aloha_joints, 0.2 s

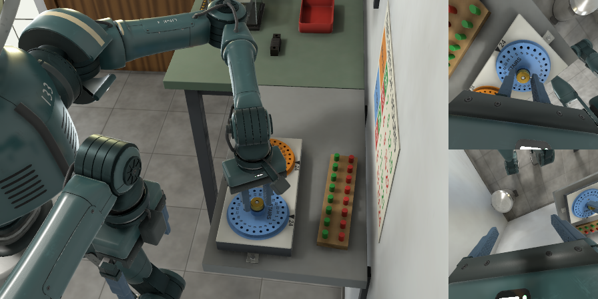R joints 101 34 -79 119 -73 100 -92, 344 -92 247, 0 0 -100, 0 100 0, 110. L joints 79 47 -87 112 -99 88 13, 415 183 73, 0 0 -100, -78 -63 0, 33. Torso joints 415. Base. Camera 653 -405 885, -31 62 -72, 93 36 -9
[1.372, 0.829, -1.524, 1.957, -1.731, 1.535, 0.233, 0.30, 1.771, 0.591, -1.384, 2.078, -1.277, 1.746, -1.613, 1.00, 0.415, 0.000, 0.000, 0.000]

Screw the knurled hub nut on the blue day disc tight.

[1.346, 0.829, -1.491, 1.955, -1.739, 1.552, 0.707, 0.30, 1.771, 0.591, -1.384, 2.078, -1.277, 1.746, -1.613, 1.00, 0.415, 0.000, 0.000, 0.000]
